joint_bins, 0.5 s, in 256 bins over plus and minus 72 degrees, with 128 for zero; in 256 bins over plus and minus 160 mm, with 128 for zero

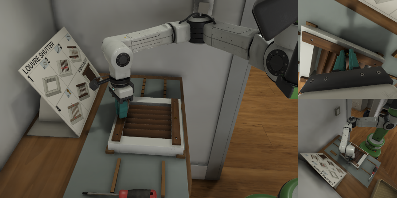R joints 69 85 -96 94 -95 85 -4, 780 -164 72, 0 0 -100, 50 -87 0, 15. Torso joints 365. Base. Camera 706 558 617, -3 -83 -56, -100 2 2

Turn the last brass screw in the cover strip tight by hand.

128 131 125 128 131 124 22 40 128 128 128 128
